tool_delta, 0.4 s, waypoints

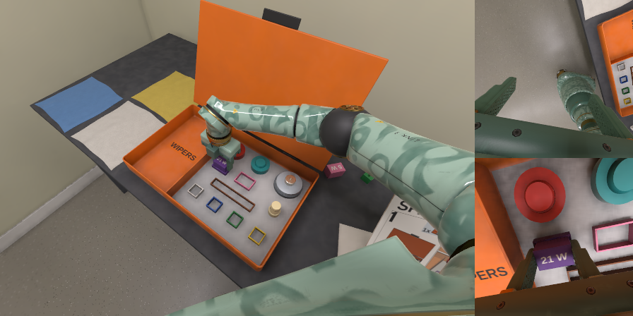R -48 585 402, 0 100 1, 80 0 -60, 49. L -462 217 193, 0 100 0, 96 0 30, 110. Base. Head -17 54. Camera 618, 0 81 58, 100 0 0

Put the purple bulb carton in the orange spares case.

R500500503500500500499 L500500500 B500500500 E501500
